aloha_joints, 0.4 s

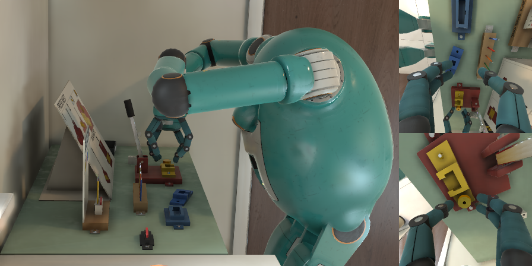R joints 54 84 -55 132 75 -77 86, 338 -292 54, 0 0 -100, 92 -39 0, 42, tips 0 -31 146, 12 28 146, -12 28 147. L joints 92 33 -66 115 -96 97 100, 355 -8 150, 0 -1 -100, 100 1 0, 47, tips 0 33 145, 12 -32 147, -12 -32 147. Torso joints 448. Base. Camera 482 1584 566, -13 -97 -22, -99 12 5
[1.613, 0.583, -1.145, 2.004, -1.683, 1.697, 1.738, 0.37, 0.000, 0.033, 0.145, 0.012, -0.032, 0.147, -0.012, -0.032, 0.147, 0.947, 1.465, -0.958, 2.298, 1.310, -1.343, 1.496, 0.33, 0.000, -0.031, 0.146, 0.012, 0.028, 0.146, -0.012, 0.028, 0.147, 0.448, 0.000, 0.000, 0.000]

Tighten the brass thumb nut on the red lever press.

[1.613, 0.583, -1.145, 2.004, -1.683, 1.697, 1.739, 0.37, 0.000, 0.032, 0.145, 0.012, -0.032, 0.147, -0.012, -0.032, 0.147, 0.983, 1.510, -0.917, 2.331, 1.388, -1.372, 1.495, 0.32, 0.000, -0.029, 0.146, 0.012, 0.028, 0.147, -0.012, 0.028, 0.147, 0.449, 0.000, 0.000, 0.000]
